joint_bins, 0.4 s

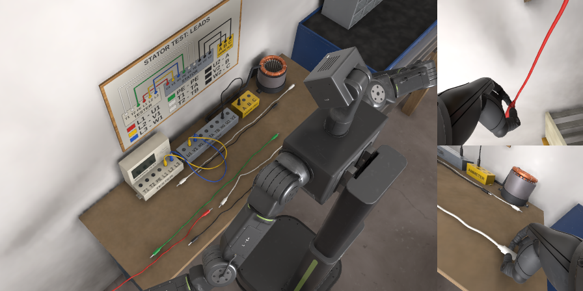R joints -54 70 5 89 -29 15 107, 277 -485 857, -1 24 -97, 100 3 -1, 1, tips 15 29 89, 16 47 91, 6 38 53, -9 36 47, -18 35 43. L joints -6 44 48 44 -57 21 23, 312 836 983, 19 89 -42, -97 9 -24, 2, tips 16 -28 91, 15 -48 91, 5 -38 52, -8 -36 47, -18 -35 42. Torso joints 878. Base. Camera -180 704 2383, 37 -38 -85, -72 -70 1

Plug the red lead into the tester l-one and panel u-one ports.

136 126 121 124 127 129 126 0 128 128 128 128 128 128 128 128 128 128 128 128 128 128 128 128 128 128 128 128 128 128 0 128 128 128 128 128 128 128 128 128 128 128 128 128 128 128 128 128 128 128
